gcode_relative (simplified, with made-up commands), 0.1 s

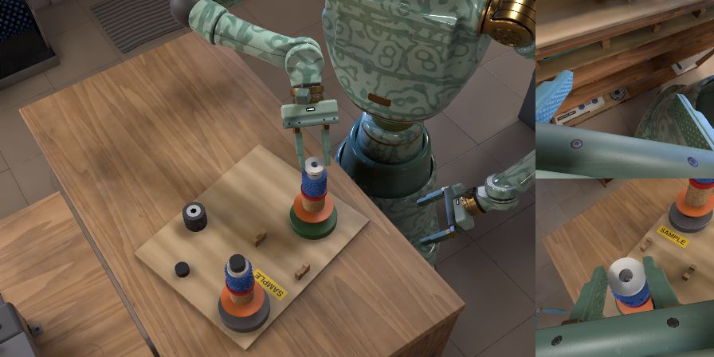R 493 -13 1090, 61 43 -66, 58 -81 1, 41. L 291 203 737, 35 -70 -63, -91 -42 -4, 110. Base. Camera 1275 352 2196, -51 -31 -80, -48 88 -4

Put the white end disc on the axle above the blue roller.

T1 G91 G1 X0.3 Y-0.1 Z-4.5 A0.0 B0.0 C0.0 S30.6
